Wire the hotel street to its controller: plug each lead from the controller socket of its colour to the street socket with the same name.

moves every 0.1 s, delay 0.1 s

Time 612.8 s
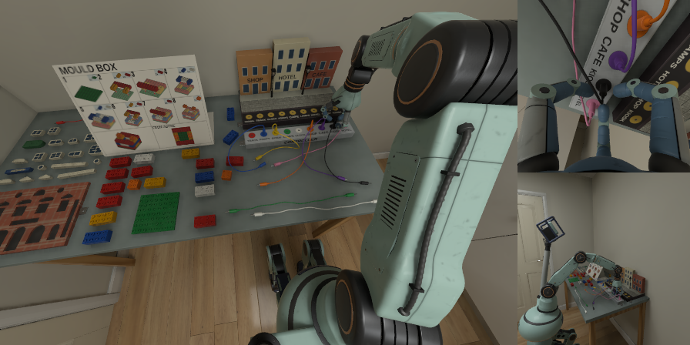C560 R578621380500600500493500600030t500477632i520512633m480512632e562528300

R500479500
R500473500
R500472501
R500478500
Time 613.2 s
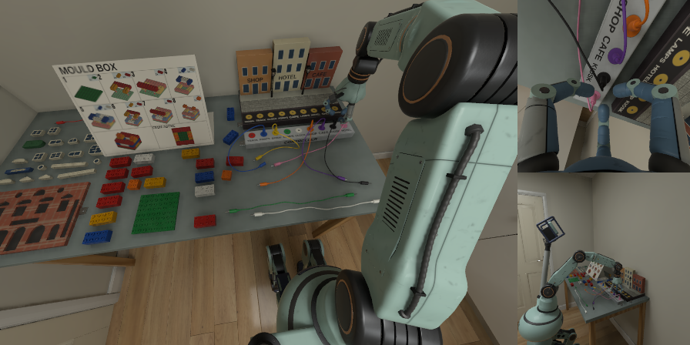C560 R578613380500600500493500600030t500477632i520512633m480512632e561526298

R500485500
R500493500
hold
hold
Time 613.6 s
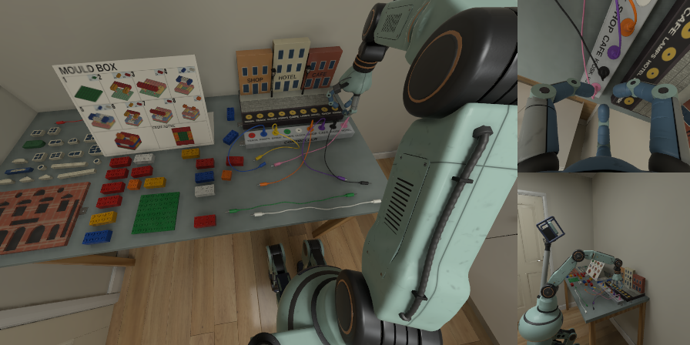C560 R578606380500600500493500600030t500477632i520512633m480512632e561525297

hold
R500500481t500503499i497498498m503498498
R499500461500499500500t500509496i489493493m511494494
R499499448t500504499i495497498m505497498
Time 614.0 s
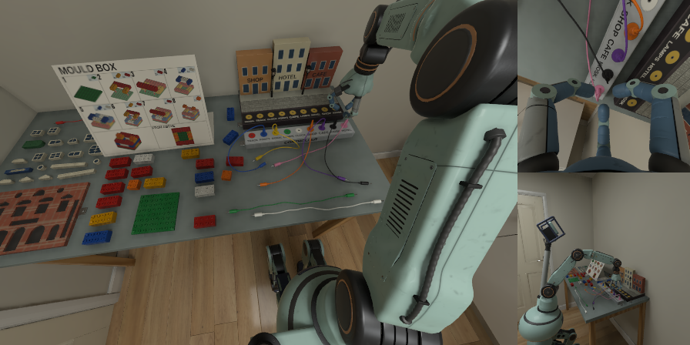C560 R578606374500600500493500600027t500478632i518511632m481511631e561522294

R499500444500499500500t500509495i489493493m511494493
R499500443500498500500t500497503i504502504m496502504
R500499444
R500499442499498500500i507504505
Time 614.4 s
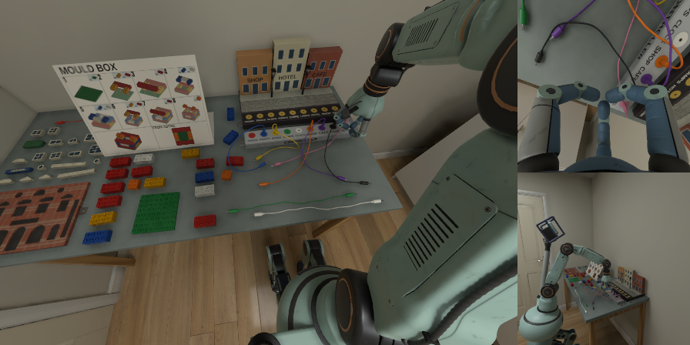C560 R577606351500600501491499600013t500484631i512507629m488507629e557510276

R499500442499498500500t500498501
R499503444499498500500
R500508446499498500500
R500518450
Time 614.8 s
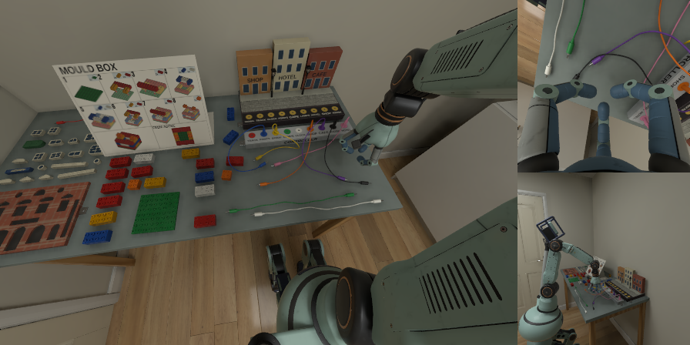C560 R577607326500600501488499599023t500480633i517509632m483510633e553503256

R499527458499499500500
R499529470
R500524481
R500518490
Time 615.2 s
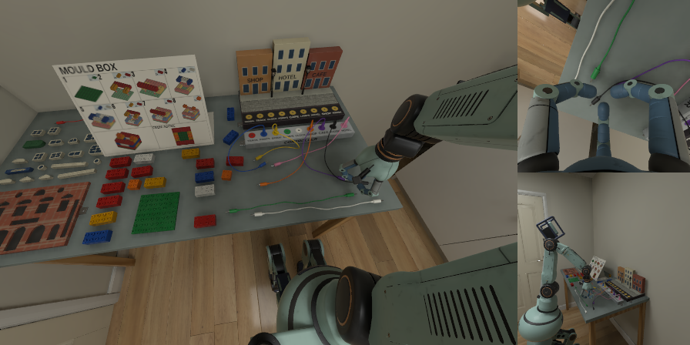C560 R577618310500600501486499599023t500480633i517510632m483510633e549501247

R500512497
R500507500
R500504500
R500502500
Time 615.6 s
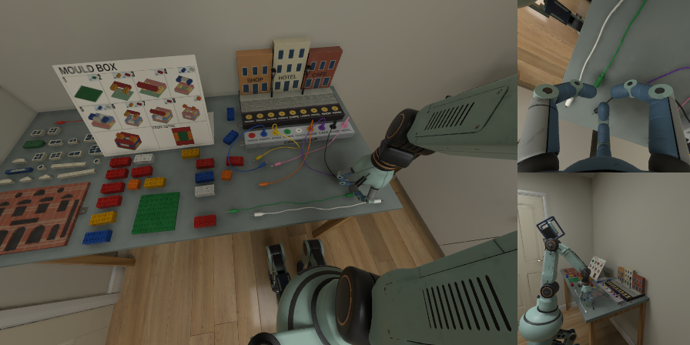C560 R577622308500600500486500599023t500480633i517510632m483510633e550502249

hold
hold
R500508500
R500515499
R500518499
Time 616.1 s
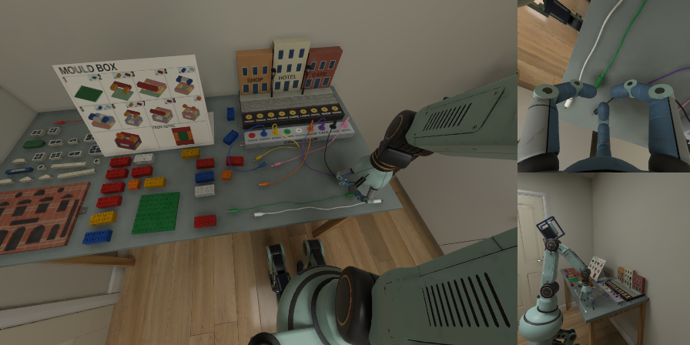C560 R577624309500600500486500599023t500480633i517510632m483510633e551502251

R500518499500501500500
R500517499
R500516499
R500513500
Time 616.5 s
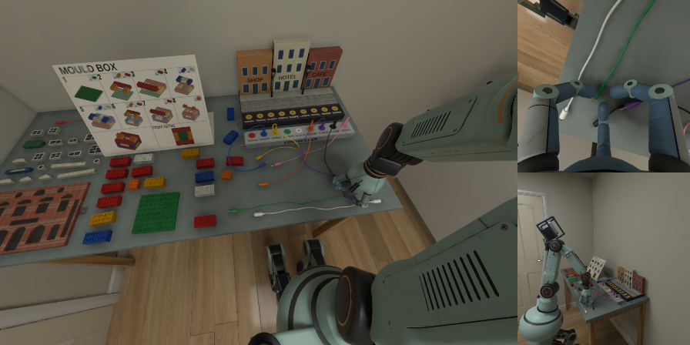C560 R577632308500600500487500599023t500480633i517510632m483510633e553503257

R500510500
R499505500
hold
R500502500
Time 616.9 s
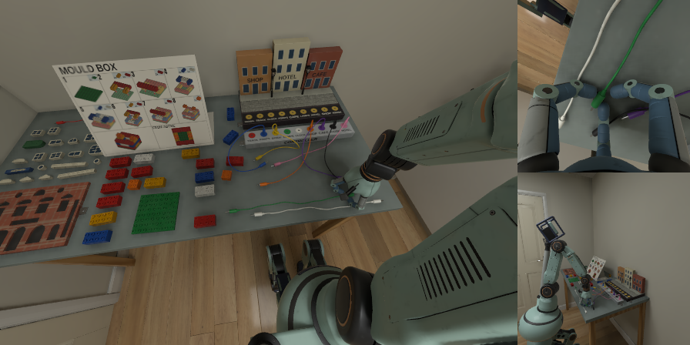C560 R577636308500600500487500599023t500480632i517509632m483509632e554504260

Ri501501501
Rt500505501i496498501m504498501
hold
Rm504498500
Rt500500499i499499499m501499499
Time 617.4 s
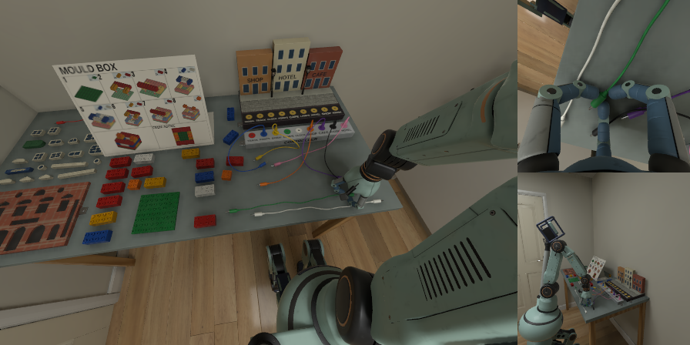C560 R577636308500600500487500599016t500484633i514508633m486508633e554504260

R500502500t500502498i496498497m504498497
Rt500505497i494496496m507496496
R500500500i493496496m507496496
R500497500
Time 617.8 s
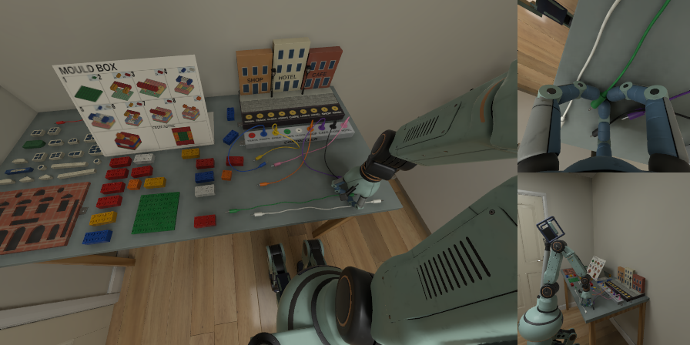C560 R577636308500600500487500599011t500485631i510507630m489507631e554504260

R500493500t500505498
R500489500
R500486500
R500484501
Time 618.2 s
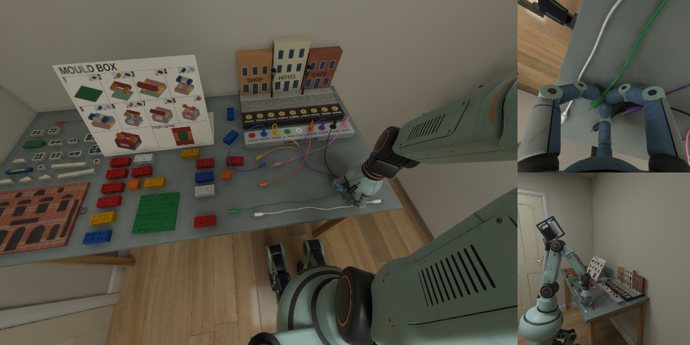C560 R577632308500600500487500599009t500485632i508507630m491508630e553503258

R500485500
R500491500
R500497500
hold
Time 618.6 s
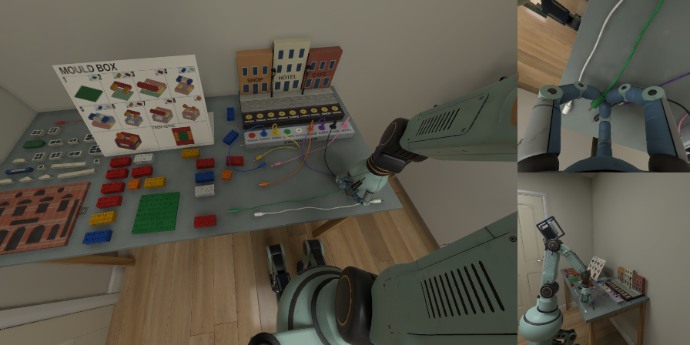C560 R577627308500600500487500599009t500485632i508507630m491508630e552502253

hold
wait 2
R501485503t500509495i493494495m508493494
R501468508500500501500t500514490i487490488m514489487
R496456515501500505500t500515489i486489487m515488486
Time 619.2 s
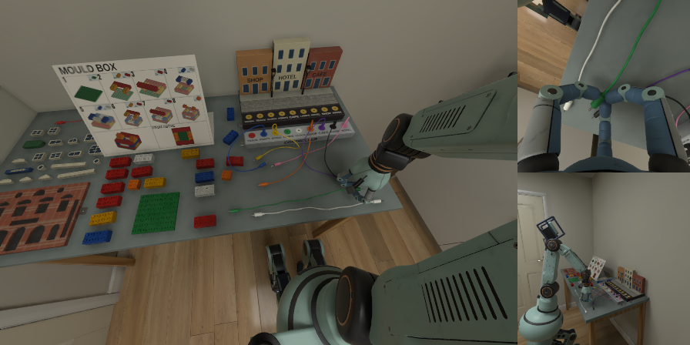C560 R577623309500600500487500599007t500486632i507507629m492508630e551502251

R489456521502500510500t500516489i486488487m514487486
R476466530503501515500t500516490
R464481536503501518500i486488486
R458492538503501520500m514487485
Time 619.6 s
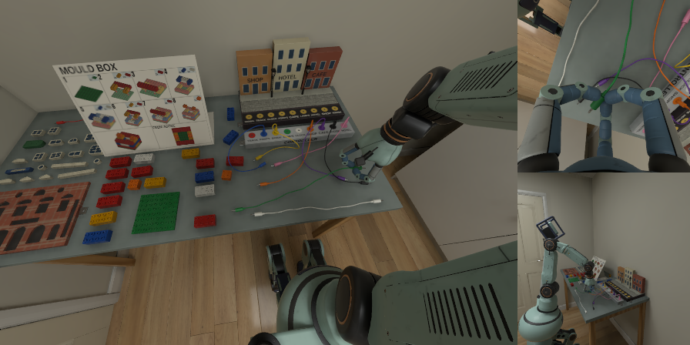C560 R569607319484599504489495599005t500487631i506507630m494508630e549501247

R455496539504501522500
R457498537505502523500
R457498536505502524500
R457498537505501524500
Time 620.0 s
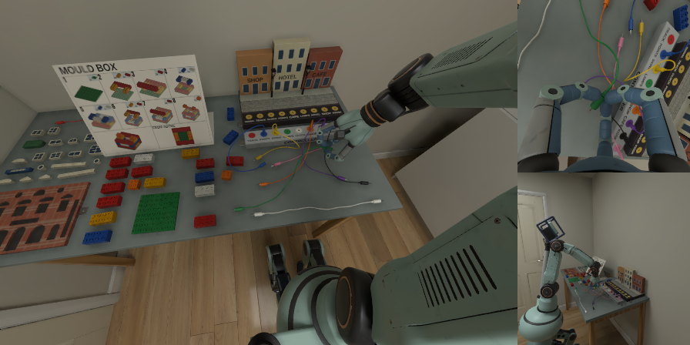C560 R550604336455589509493486599005t500487631i506507630m494508630e553503258

R457498538505501523500
R456499539505502523500
R459499541504502522500
R467499548504501520500
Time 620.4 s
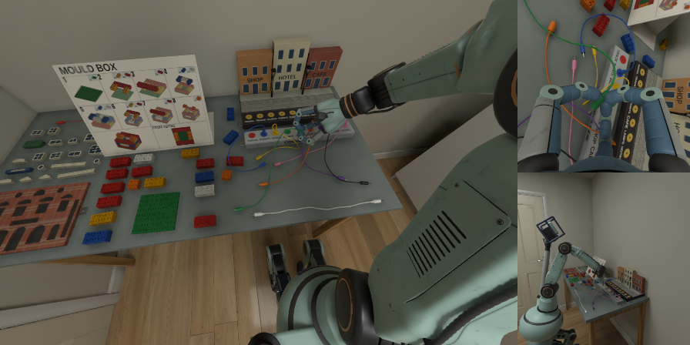C560 R531603352429569515500479598005t500487631i506507630m494508630e556508272

R478503552503501517500
R489519545502501513500
R497534533502501508500
R500538518
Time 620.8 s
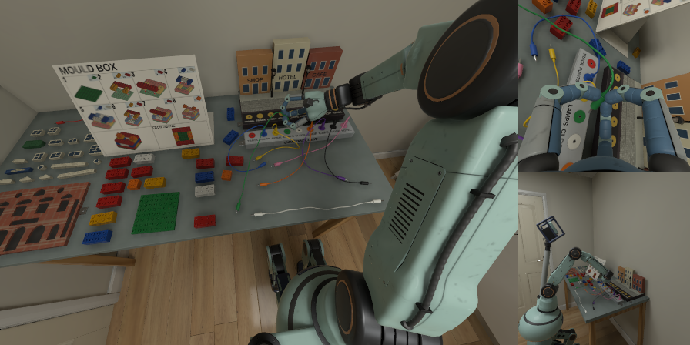C560 R522607371416552517505477597005t500487631i506507630m494508630e559519291

R501533506t500515491i486487485m514486485
R500522500t500513492i488488486m512487486
R500512499t500510495i491490491m508489491
R500506499i491490490
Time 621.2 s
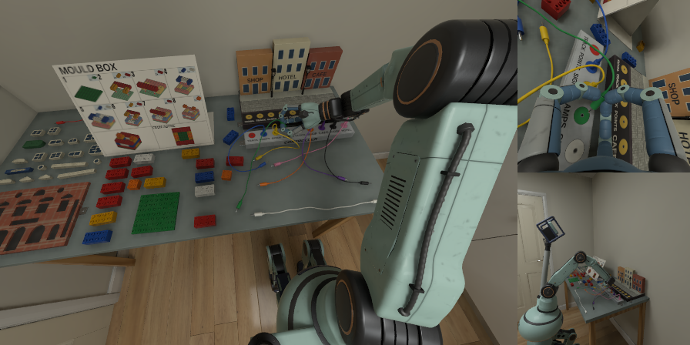C560 R522618374415550518506476597005t500487631i506507630m494507630e561528300

R500504500m508488490
Rt500511494
hold
hold
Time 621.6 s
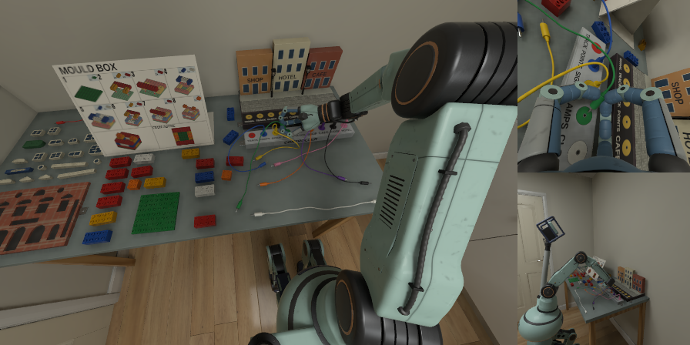C560 R522620374415550518506476597005t500486632i506506630m494507630e561529301

hold
R503502499
R505504498
R503504499
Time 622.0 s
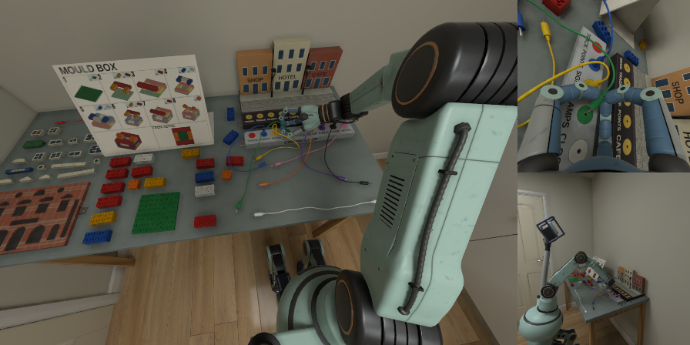C560 R523620374415550518506476597005t500486632i506506630m494507630e562529301

R501503500
R500503501
R500503501
R501503501
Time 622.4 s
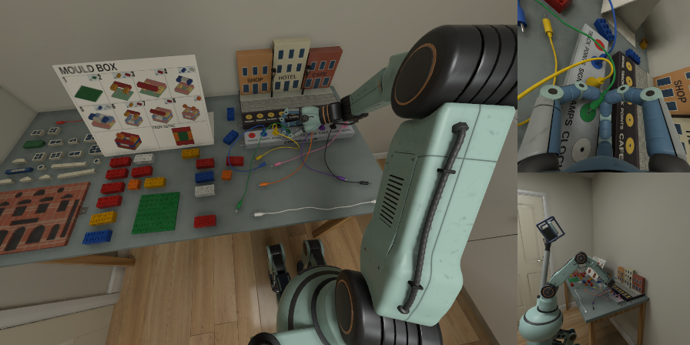C560 R524622374415550518506476597005t500486632i506506630m494507630e562529302

R502503500
hold
hold
Rt500513492i490488488m509487488
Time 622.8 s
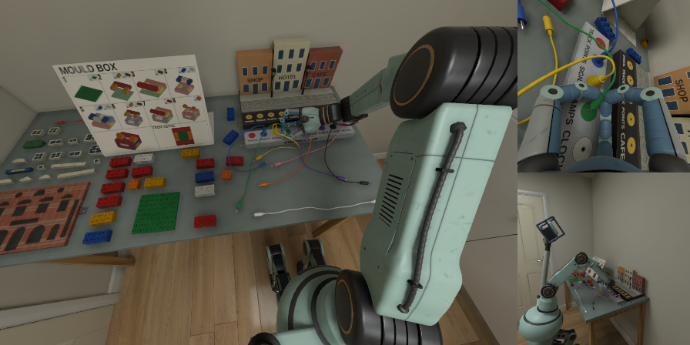C560 R524622374415550518506476597006t500486632i506506630m494507630e562530303

Rt500515491i488487486m511486486
Rt500514491
R504501500498501500500t500512493i490488488m509487488
R507501501496502499500t500511494i491489490m507487490
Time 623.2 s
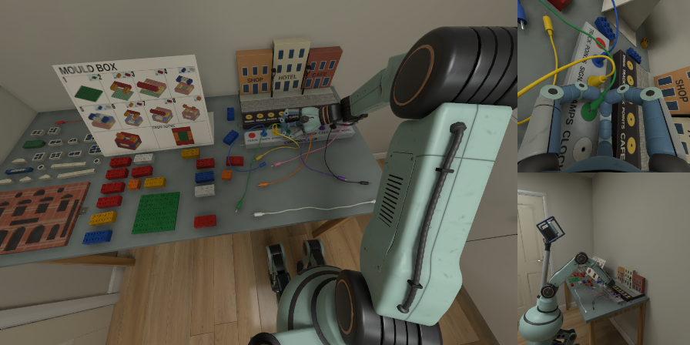C560 R524622374415550518506476597005t500486632i506506630m494507630e562530303

R508501501496503497500t500510495i492490491m505488491
R509502501495503496500t500510495i493491492m504488492
R510503500494503494500t500509495m504489492
R510504500493503492500m503489492
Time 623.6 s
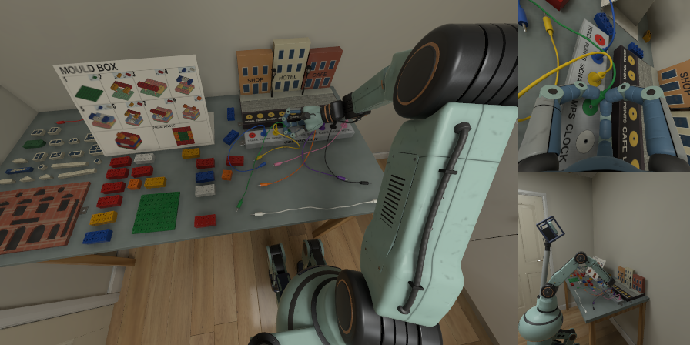C560 R527622375418555518510483598007t500485633i509505631m494507631e563529302

R508504500494503491500t500511493i490494493m507492493
R505503501494503490500i492495495m506493494
R503501500496501488500
R501501500497500488500t500511493
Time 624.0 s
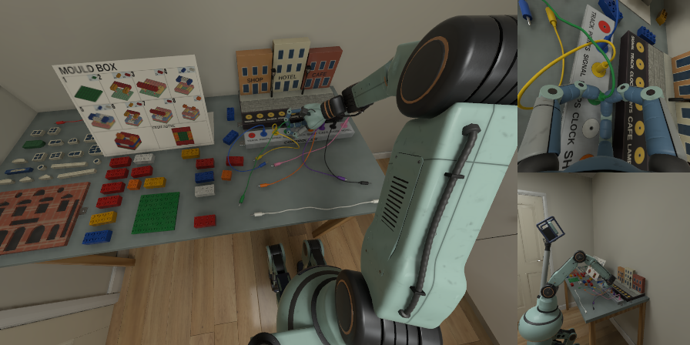C560 R530623374427567516512490599006t500485633i507505630m495508630e561527299

R501502500498500490500
R501503500499500492500
hold
hold
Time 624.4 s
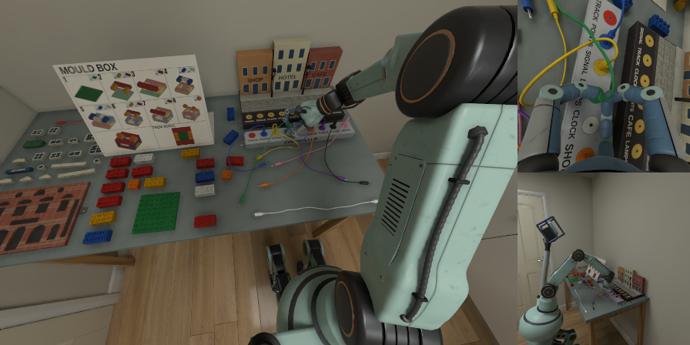C560 R530623374437576514511490599006t500485634i508506630m495508630e558524297

hold
hold
R501502500t500509495i494496497m504494496
R501501500499500499500t500503499i498498499m501498499
R501500500499499496500t500499500i501500500m499501500
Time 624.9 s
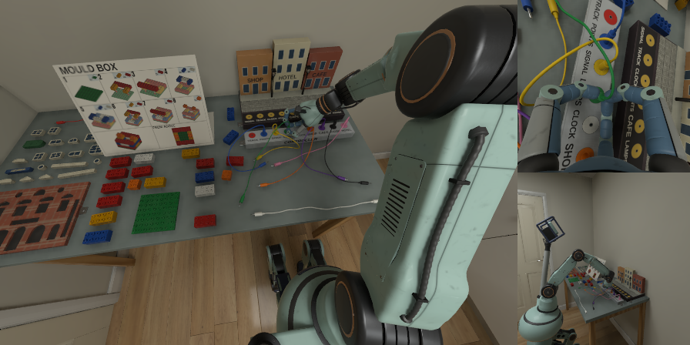C560 R530623374437576514511491599006t500485634i508505630m495508630e558524297

R500500499498499491500t500497500i503502500m497502500
R499498499496500481500t500496499i503502500m496502500
R497496499494500472500
R496494500493500467500t500499499m496501500
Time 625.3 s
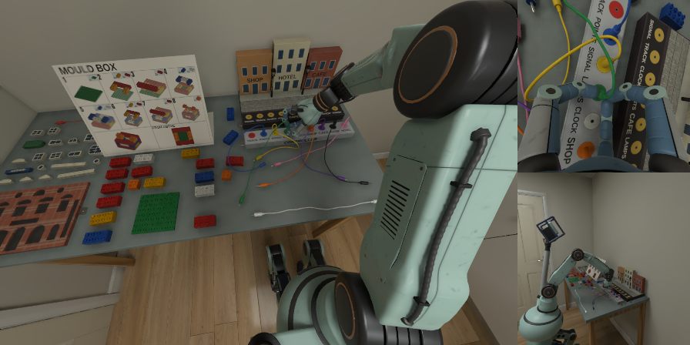C560 R530623374449585510509493599012t500482634i510507630m493510631e555522295

R497493501493500466500t500501499i502501501m495500501
R498493501495500472500i503501502m495499502
R498494501496500481500t500502500
R499497500498500490500t500501500m498499501
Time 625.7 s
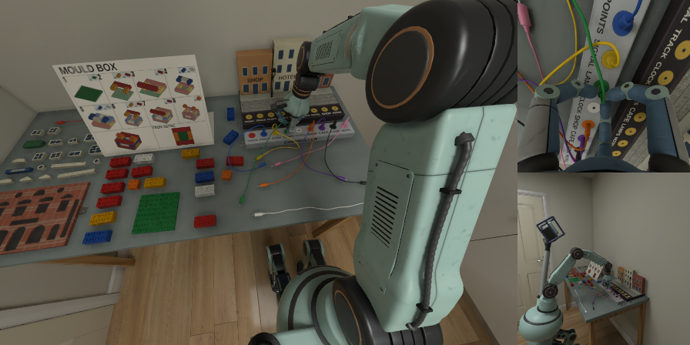C560 R530621374491600502507499600017t500481633i512508631m488510631e546522294

Rt500501500i501500501
Rm499499500
Rm499500500
R500500500t500505500i496497500m504497500
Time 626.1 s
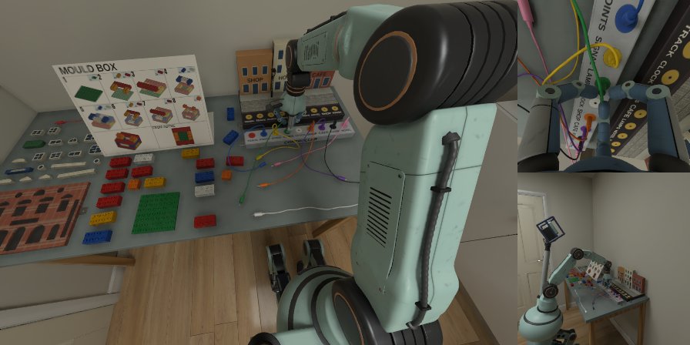C560 R530620374500600500507500600018t500483633i514509633m486509632e544523295

hold
R501501500t500505500i496497500
R501502500t500505500i495497500m504497500
R501502500t500505500m504498500
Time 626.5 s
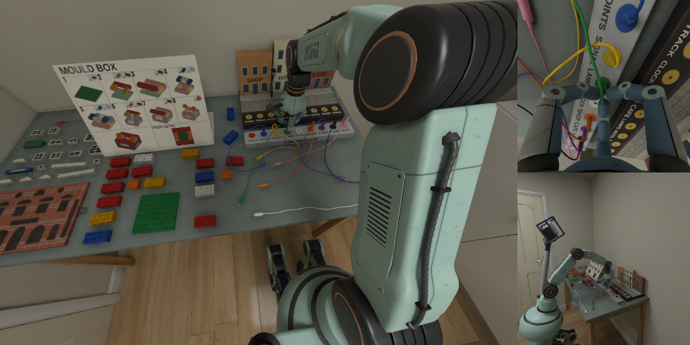C560 R530621374500600500507500600008t500488633i510506633m490506632e544523295

R500503500t500500499i495498500m504498500
R500504500t500498500i499500500m504498500
R500508500t500504497i495497496m505497496
R500511500t500513492i486492488m513493488
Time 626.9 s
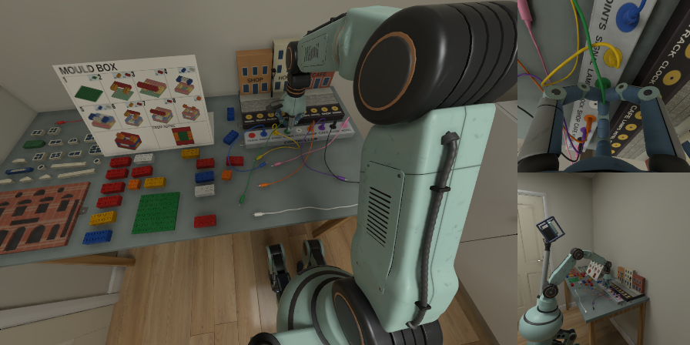C560 R530621374500600501507500600002t500489632i507504633m493504633e544523295

R500512500t500519487i479488479m520489479
R500513500t500520485i477487476m523487476
R500515500
hold
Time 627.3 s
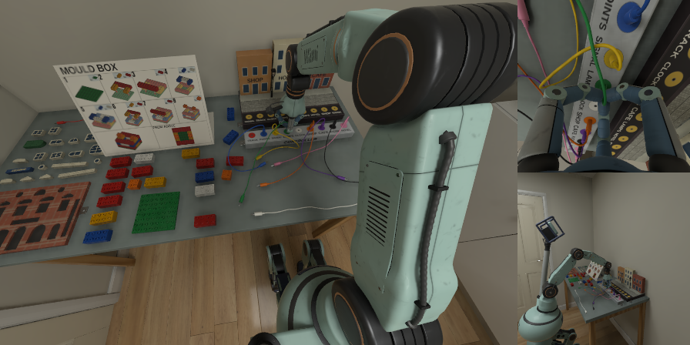C560 R530623374500600501507499600002t500490631i507505632m493504632e544524296

R500515500m523487477
hold
hold
R500507500
R500500500
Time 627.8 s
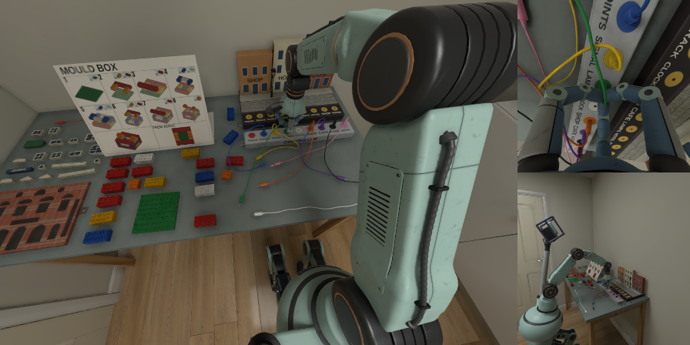C560 R530623374500600501507499600001t500491631i507504631m493504631e544524296

R500499500
R500499500
Rt500515488i480488481m519489481
Rt500513490i482490484m517490484
Ri483490485m517490485
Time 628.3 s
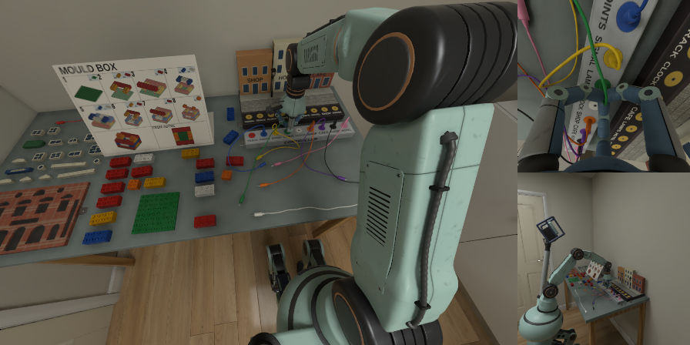C560 R530622374500600501507499600001t500492632i507504632m493504632e544524295

Rt500507494i489493490m510494490
Rt500495499i502501497m498501497
Rt500486502i511506500m489506500
Rt500485502i513508501m487508501
Rt500489501i512507503m488507503
Rt500496499i505503501m495503501
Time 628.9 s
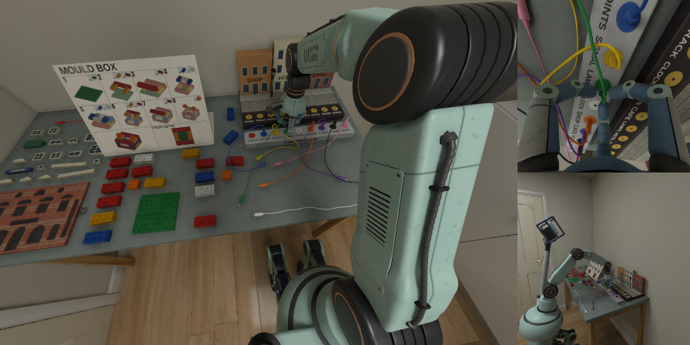C560 R530622374500600500507500600024t500478633i517510632m483510632e544524296

Rt500500499
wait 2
R500499500
R500496500
R500492500
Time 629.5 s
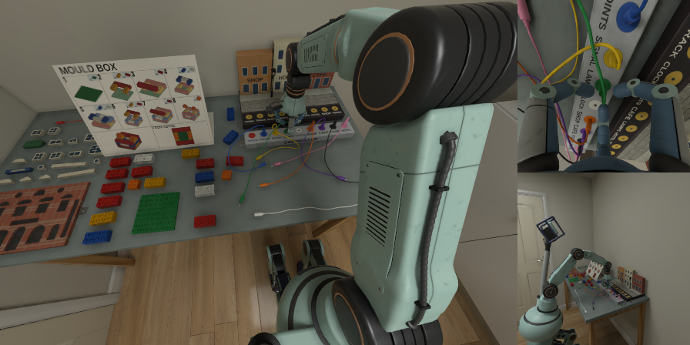C560 R530622374500600500507500600030t500477632i520512632m480512632e544524295

R500486500
R500479500
R500474500
R500472500
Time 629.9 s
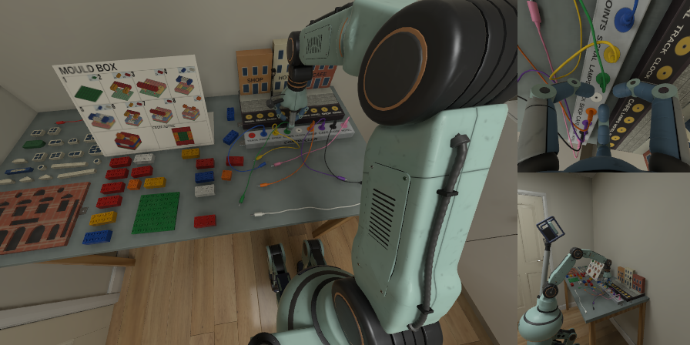C560 R530615374500600500507500600030t500477632i520512632m480512632e544522294

R500477500
R500485500
hold
hold
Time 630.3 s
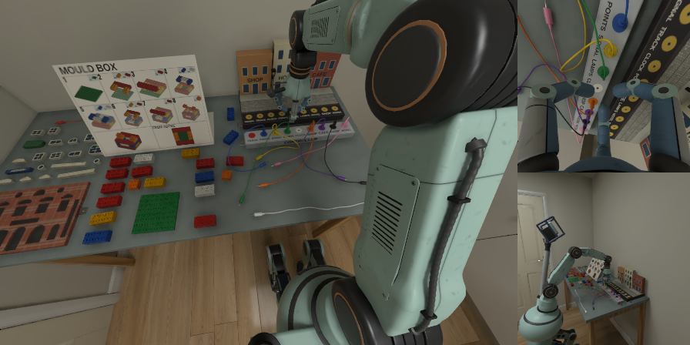C560 R530606374500600500507500600030t500477632i520512632m480512632e545520291

R500500500
hold
R503500498t500501500
R516500484500499500500t500505498i494496497m506496497
R530500468500498500500t500503500i497498500m503498500
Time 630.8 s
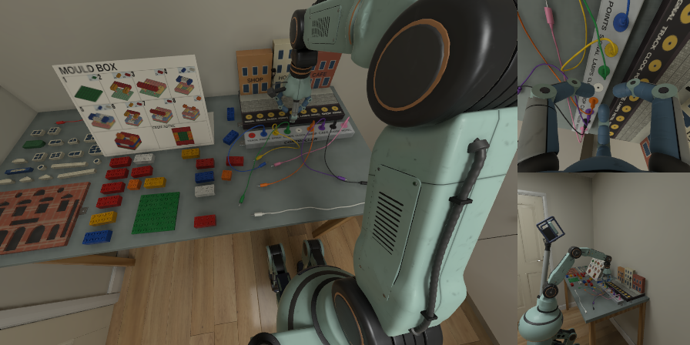C560 R532606372500600500507500600029t500478632i520511632m480511632e545520291

R540499457500497500500t500507497i491495495m509495495
R544499454500497500500t500499501i501501501m499501501
R546499453499496500500t500499502i502501502m498501502
R545500453499496499500t500497502
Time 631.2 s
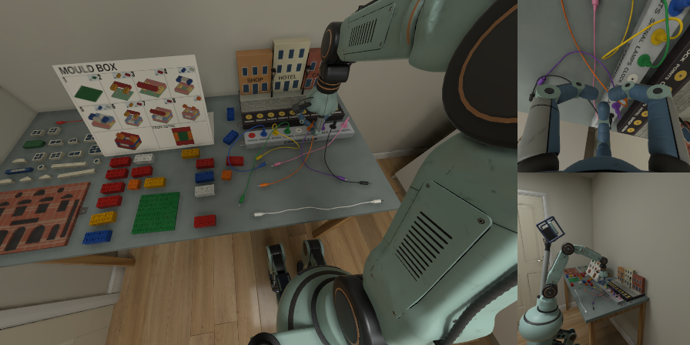C560 R549606354499600501502499600018t500482631i514508630m486508630e551510276

R544500453499495499500
R544499453499495500500
R546499452499495500500
R546500453499495499500
